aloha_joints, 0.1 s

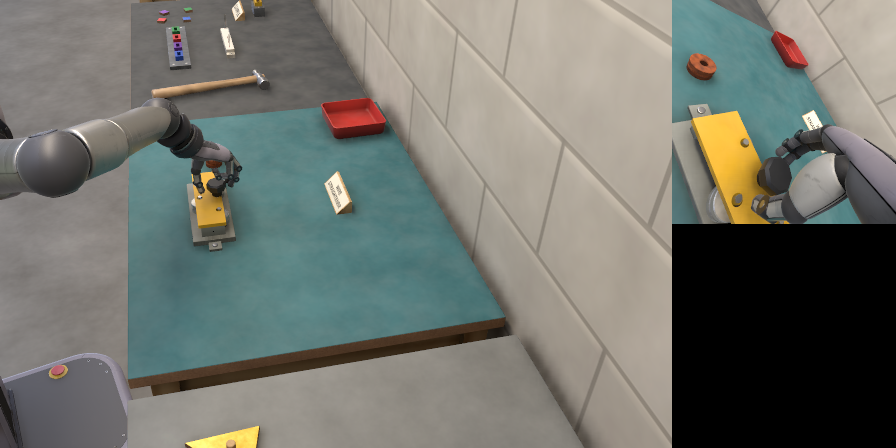R joints 147 61 33 129 73 51 -116, 456 -169 69, -1 0 -100, 100 10 -1, 46, tips 13 10 104, 20 69 105, 5 69 106, -8 34 55. Torso joints 692. Base. Camera 137 -1276 830, 37 70 -60, 89 -46 1
[2.562, 1.069, 0.580, 2.258, 1.276, 0.897, -2.029, 0.57, 0.013, 0.010, 0.104, 0.020, 0.069, 0.105, 0.005, 0.069, 0.106, -0.008, 0.034, 0.055, 0.692, 0.000, 0.000, 0.000]

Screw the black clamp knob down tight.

[2.580, 1.139, 0.555, 2.212, 1.426, 0.775, -2.436, 0.57, 0.013, 0.010, 0.104, 0.020, 0.069, 0.105, 0.005, 0.069, 0.106, -0.008, 0.034, 0.055, 0.692, 0.000, 0.000, 0.000]
